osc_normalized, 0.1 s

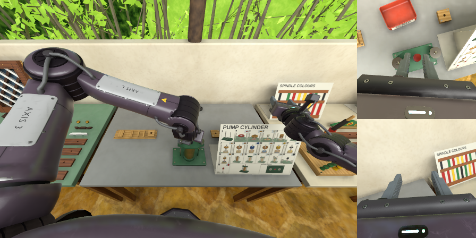R 618 -425 357, 96 -24 -17, -24 -97 0, 61. L 458 -19 243, 49 -13 -86, -25 -97 0, 26. Base. Camera 135 5 711, 67 7 -74, 10 -99 0

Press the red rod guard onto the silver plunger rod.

[0.000, 0.000, 0.000, 0.000, 0.000, 0.000, -0.11, -0.007, 0.087, 0.023, 0.000, -0.001, 0.029, 0.53, 0.000, 0.000, 0.000]
